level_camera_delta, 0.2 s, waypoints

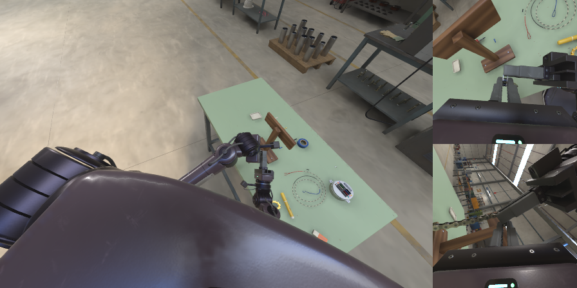R 218 600 301, 8 -38 92, 3 -92 -38, 8. L 192 594 308, 45 84 31, -7 37 -92, 9. Base. Camera 790, 0 86 51, 100 0 0

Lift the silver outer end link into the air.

R500500500500500500493 L500500500500500500491 B500500500
